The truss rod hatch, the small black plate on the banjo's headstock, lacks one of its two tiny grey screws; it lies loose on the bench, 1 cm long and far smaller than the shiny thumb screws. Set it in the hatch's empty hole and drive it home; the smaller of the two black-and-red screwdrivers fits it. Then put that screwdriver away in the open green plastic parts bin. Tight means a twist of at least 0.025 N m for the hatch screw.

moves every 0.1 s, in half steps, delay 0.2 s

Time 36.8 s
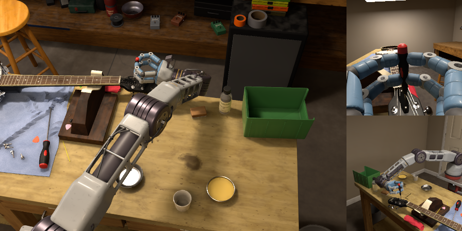C552 R455753507404482522522504598009t518486630i518511630m482509631r482489630e475720421

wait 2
R502500501
R504496500
R503498499
R500502500
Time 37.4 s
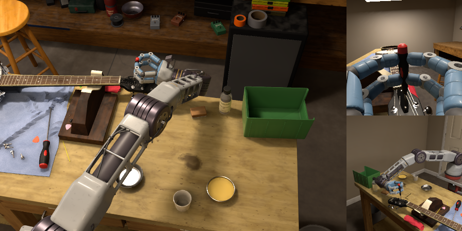C552 R456753507404482522522503598009t518486630i518511630m482509631r482489630e475720421

R497506501
hold
R500504500
hold
hold
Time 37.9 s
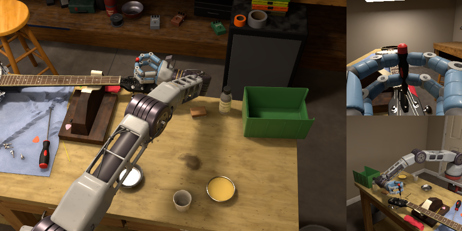C552 R456753507404482522522503598009t518486630i518511630m482509631r482489630e475720421

hold
R498504499497510501500
R498504499496522500500
R498502499493536502500
R498504499491548501500
R497502497489552500500i500473478r500524483
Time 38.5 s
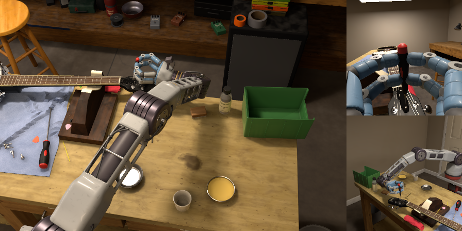C552 R456753508406481529529505596009t518486630i518512630m482509631r482489630e475714420

R497502497489552500500
R496504499489552500500
R496502499489552500500
R496504499489554500500
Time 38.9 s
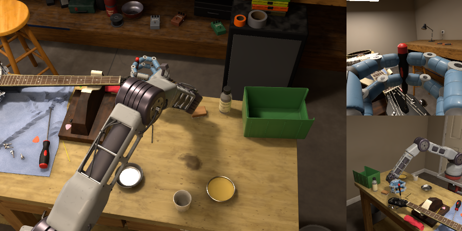C552 R456753508423484562561512579009t517486630i518511630m482509631r482489630e472694414

R494504500489554500500
R496504500489552500500
R496504500489552500500
R496504500489554502500
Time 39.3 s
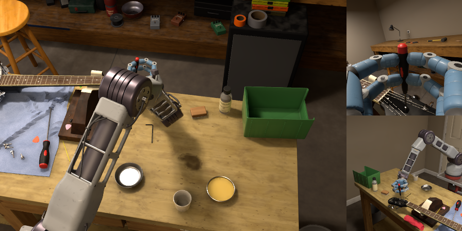C552 R456753509453489588586516548009t517486630i518511630m482509631r482489630e464679409

R496504500489554502500
R495504502489554500500
R495504502489554500500
R495504502491554501500
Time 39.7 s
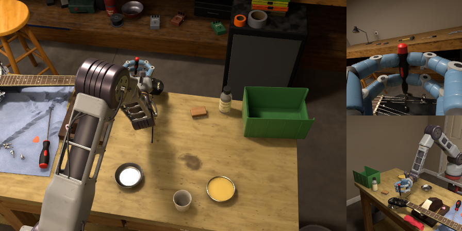C552 R457753509489497599597519512009t517486630i518512630m482509631r482490630e450670408

R497504503491554501500
R497504503489556502500
R497504503489556502500i500473476
R495504502491556501500
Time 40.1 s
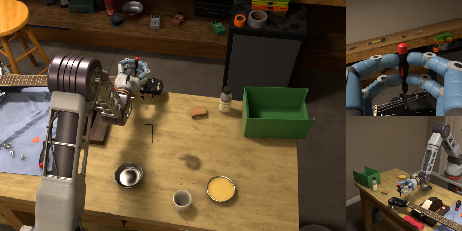C552 R457753509527503596594519473009t517486630i518512630m482509631r482489630e435666408

R497504503491554501500
R496504505491554501500
R496504505491556501500
R496504505489556500500
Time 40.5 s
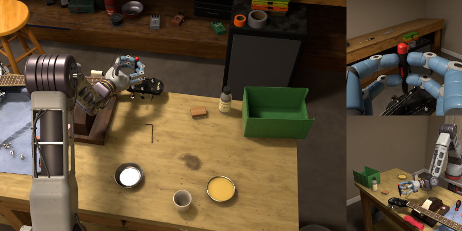C552 R458753509562511578576516438009t517486630i518512630m482509631r482489630e421666410

R496504505489554500500
R496504505491554501500
R496504505491554501500
R498504506491554501500
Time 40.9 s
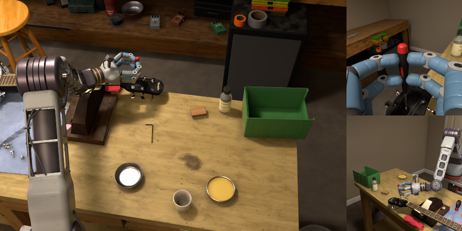C552 R458753509587516548546511412009t517486629i518512630m482509631r482490630e412674415

R498504506492552499500
R497504503494544500500
R497504501496532500500
R499498502498518499500
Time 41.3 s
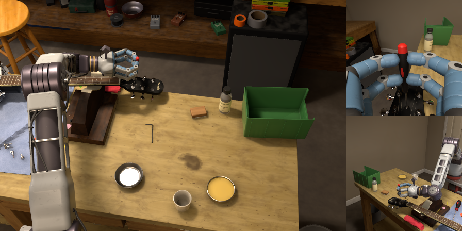C552 R459754508598518511510504401009t517486629i518512630m482510631r482490630e409689424

R501494503500504500500
R502490501504486500500
R503488499507468498500
R501492496511448498500
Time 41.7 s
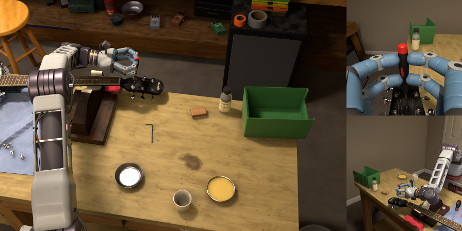C552 R458753508598519496496501400009t517486629i518512630m482510631r482490630e409697428

R501496496513436499500
R502498494513430501500
R501502496513426501500
R502500494513428501500
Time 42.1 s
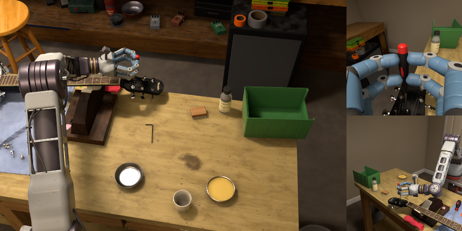C552 R459751509594516531530508405009t517486629i518512630m482509631r482490630e410679419

R501502496513430501500
R503500497513432501500
R505500498513434499500i499473476m499477483r499524484
R504500500513434499500
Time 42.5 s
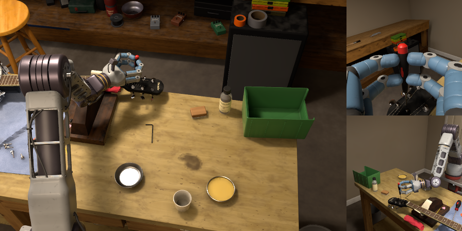C552 R458751509565511575573516434009t517486629i518512630m482509631r482490630e420666409

R504500500513432499500
R506498500513432499500
R507498503515432499500
R507498503515428499500
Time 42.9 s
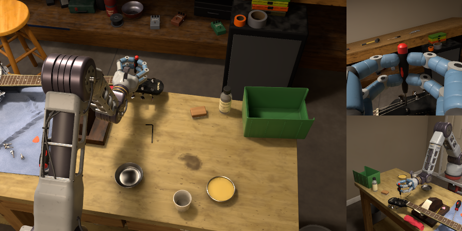C552 R457751509523503597595519477009t517486629i518512630m482509631r482490631e436664407

R508498501515424499500i499473475m499477482r499524483
R508498501517422500500i499473475m499477482r499524483
R508500501518420498500i499473476m499477483r499524483
R510498502518420498500i499473476m499477483r499524483
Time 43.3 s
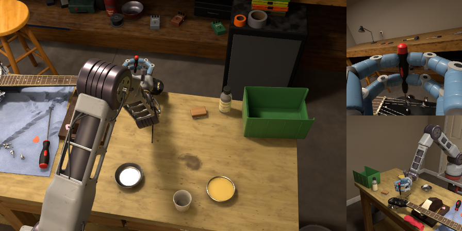C552 R456751509472494596594519529009t517486630i518512630m482509631r482490631e456672407

R509498504517422500500i499473476m499477483r499524483
R507500503515428499500i499473476m499477483r499524483
R506500502513436499500i499473476m499477483r499524483
R506500502513444501500i499473476m499477483r499524483
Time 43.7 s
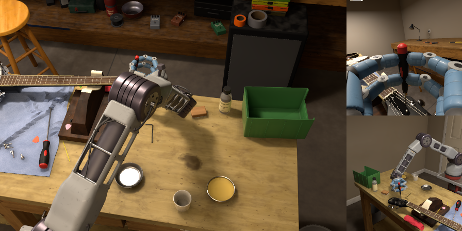C552 R456750508425485564563512577009t517486630i518511630m482509631r482490631e471691412

R503502503511454500500i499473476m499477483r499524483
R500500500506472500500i499473476m498477483r498524483
Ri499473476m498477483r498524483
R500498500502498501500i499473476m498477483r498524483
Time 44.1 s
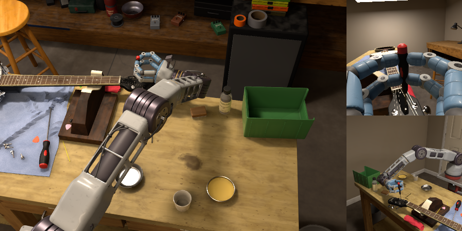C552 R456751508405482526526505596009t517486630i518511629m482509631r482490631e475715420

Ri499473476m498477483r498524483
Ri499473476m498477483r498524483
Ri499473476m498477483r498524483
R498504499i499473476m498477483r498524483
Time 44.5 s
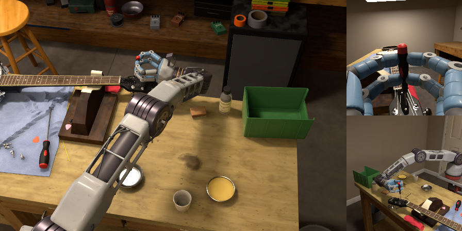C552 R456751507404482521521504598009t517486630i518511630m482509631r482490631e475719421

R498512499i499473476m498477483r498524483
R498514499i498473476m498477483r498524483
R497512501i498473476m498477483r498524483
R498506499497508501500t502517488i498473476m498477483r498524483
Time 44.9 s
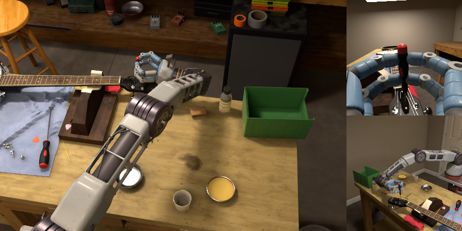C552 R456752507404482522521504598009t517486630i518511630m482509631r482490631e475719421

R498504499496522500500i498473476m498477483r498524483
R499502497493536502500i498473476m498477483r498524483
R497502497491548501500t498517489i498473477m498478484r498524483
R497502497487556499500i498473477m498478484r498524483
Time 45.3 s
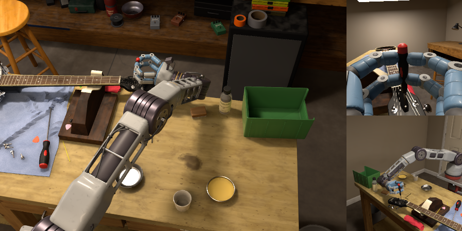C552 R456753508407482532532505595010t521486630i518511629m482509631r482489631e475715420

R495502496487560499500i499473477m498478484r498525483
R494502498487560501500t500517488i499473476m498478483r498524482
R494502498487560501500i499473476m498478483r498524482
R494502500487560501500i499473476m498477483r498524482
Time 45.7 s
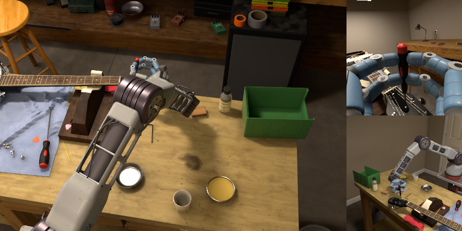C552 R456753508425484564563511577009t518486630i518511630m482509631r482490631e472693413

R494502500487562501500i499473476m498478483r498524482
R494502500487562501500i499473476m498478483r498524482
R493502502489560502500i499473476m498478483r498524482
R495502502489560502500i499473476m498478483r498524482
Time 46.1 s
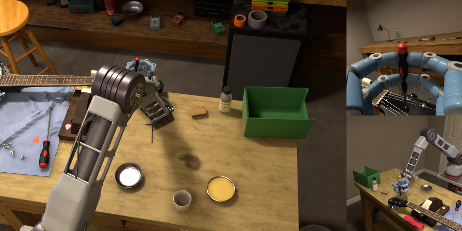C552 R456753509465492594592518535009t519487630i518512630m482509631r482490631e461677409

R495502502487562501500i499473476m498478483r498524482
R494502504489564502500i499473476m498478483r498524482
R494502504489564502500i499473476m498478483r498524482
R494502504489562502500i499473477m498478484r498524482
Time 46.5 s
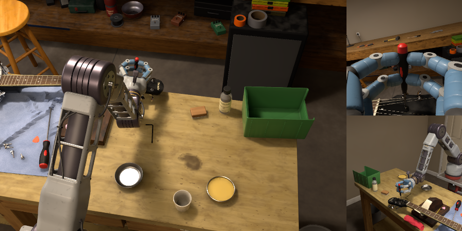C552 R457753509509500600598519491009t519487630i518512630m482509631r482489631e445668408

R494502504489562502500i499473477m498478484r498525482
R494502504489564502500i499473477m498478484r499524482
R493502506489564500500i499473477m499478484r499525482
R495502507489564500500i499473477m499478484r499525482
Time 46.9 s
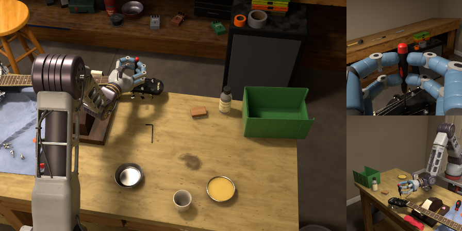C552 R458753509551509586584517448009t519487630i518512630m482509631r482489631e427665409

R495502507490562503500i499473477m499478484r499525482
R495502507490562503500i499473477m499478484r499525482
R495502509489564500500i499473477m499478484r499524482
R495502509489564500500i499473477m499478484r499525482
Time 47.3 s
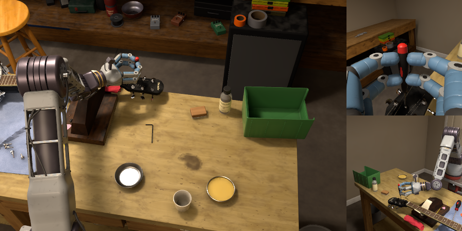C552 R458754508583515554553512416009t519487630i518512630m482509631r482490631e415671413

R497502507491562501500i499473477m499478484r499524482
R497502507493554502500i499473477m499478484r499524482
R498504506494542500500i499473477m499478484r499524482
R499500504498528499500i499473477m499477484r499524482
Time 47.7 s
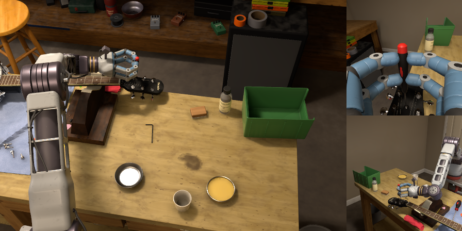C552 R458754508597518517516504401009t519487630i518512630m482509631r482490631e409686423

R499494502i499473477m499478484r499524482
R499490502504494500500i499473477m499477484r499524482
R502488501507476498500i499473477m499478484r499525482
R501492498510456497500i499473477m499478484r499525481
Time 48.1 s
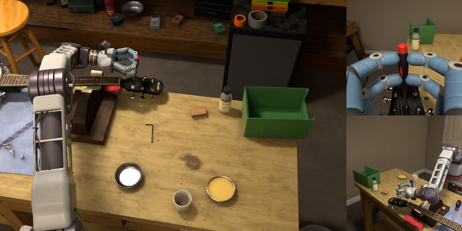C552 R458753508598519496496501400009t519487630i518512630m482509631r482489631e409697428

R501496496513440499500
R500496494515430501500
R502500494513426501500
R502502494513428501500
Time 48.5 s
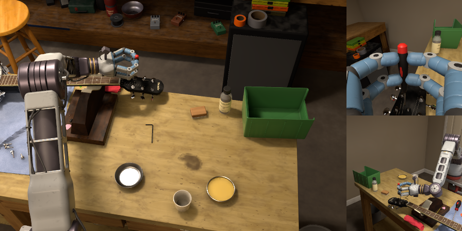C552 R458751509593516532531509405009t519487630i518512630m482509631r482489631e410681420

R504502495513430501500
R504500495513432501500
R505500498513434499500
R505500498513434499500
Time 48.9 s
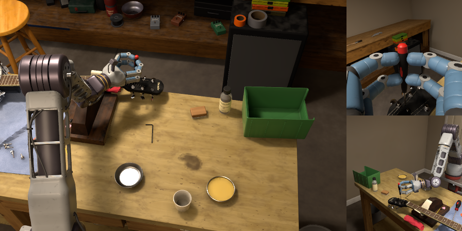C552 R458751509564511576574516435009t519487630i518512630m482509631r482489631e418667410

R504500500513432499500
R504498500513432499500
R506500500513432499500
R508498501515430499500
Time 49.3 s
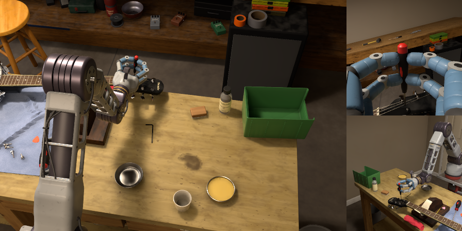C552 R457751509521503598596519478009t519487630i518512630m482509631r482489631e434664407

R508500501515426499500
R508498501517424500500
R510498502518420498500
R509500504518418498500
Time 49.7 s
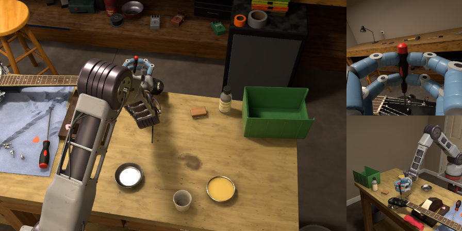C552 R456751509471494595594519530009t519487630i518512630m482509631r482489631e454670407

R510500502518420498500
R510500502515426499500
R507500503513434499500
R505500504513440501500
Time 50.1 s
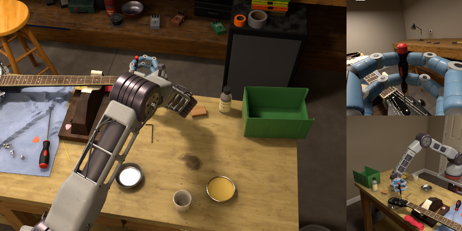C552 R456751508424485563562512578009t519487630i518512630m482509631r482489631e470688412

R503500503511450500500
R502502501508464501500
R500498500506482502500
hold
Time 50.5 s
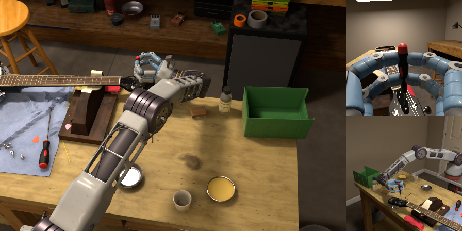C552 R456751507405483526526505597009t519487630i518512630m482509631r482489631e475712419

hold
hold
R501506503
R500510504
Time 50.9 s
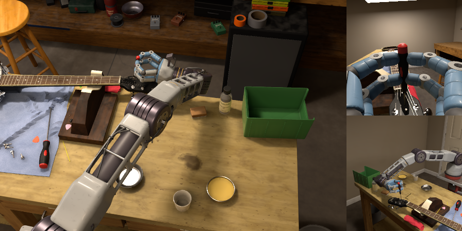C552 R456751507404481521521504598009t519487630i518512630m482509631r482489631e475719421

R501508503
R500504500
R500506500i500473478r500525480
R497508501500502500500
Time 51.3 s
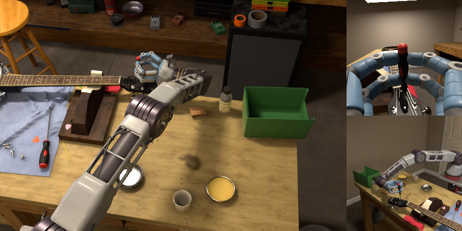C552 R456752508404481521521504598009t519487630i518512630m482509631r482489631e475721421

R497506501498512499500
R498504499494526500500
R499502497491542501500
R498502495489552500500
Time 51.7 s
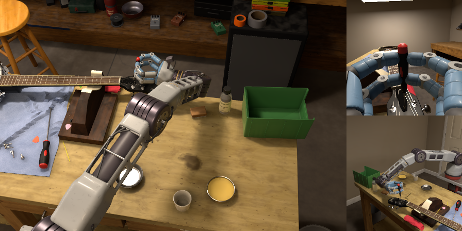C552 R456753508406481527527505596009t519487630i518512630m482509631r482489631e475719421

R498502495489558500500
R497502497489560500500
R495502496487560499500
R494502498487560499500
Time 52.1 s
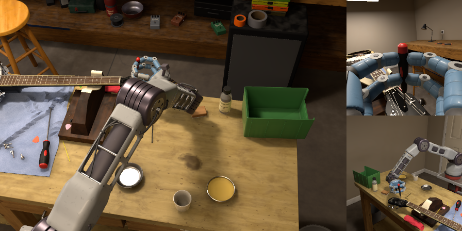C552 R457753508424484563562512578009t519487630i518512630m482509631r482489631e473697414

R494502498487560499500
R494502498487560501500
R494502500489560502500
R494502500489560502500
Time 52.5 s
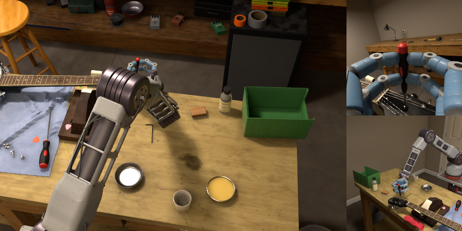C552 R457753509458491590589517543009t519487630i518512630m482509631r482490631e464679409

R493502502487562501500
R495502502487562501500
R495502502489562500500
R495502502489562500500
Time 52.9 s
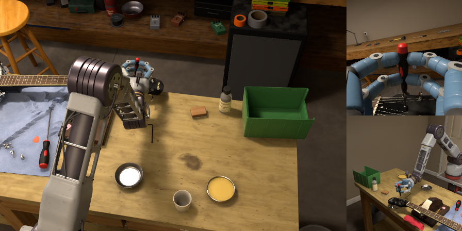C552 R457753509501499600598519499009t519487630i518512630m482509631r482490631e448669408

R494502504489564502500
R494502504489564502500
R494502504489562500500
R494502504489562500500
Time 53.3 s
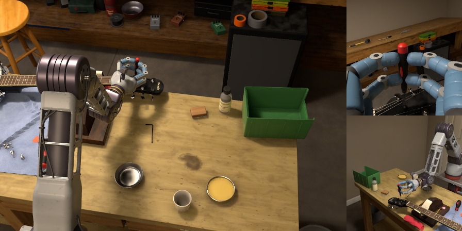C552 R458754509544507589587518455009t519487630i518512630m482509631r482489631e430665408

R493502506489564500500
R493502506489564500500
R495502507489562500500
R495502507489562500500
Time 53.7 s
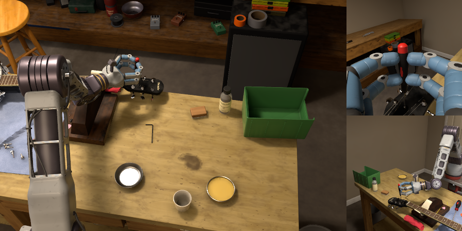C552 R458754508579514560559513420009t519487630i518512630m482509631r482489631e416669412

R495502507489564500500
R495502507489562500500
R495504507491550501500
R498504506496538500500r500525479
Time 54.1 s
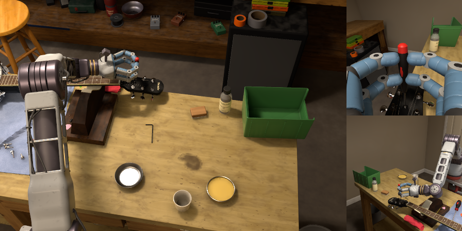C552 R458754508597518519518505402009t519487630i518512630m482509631r482490631e410682421

R499498502498522499500
R499494502
R500490500505488498500
R502490501509470499500
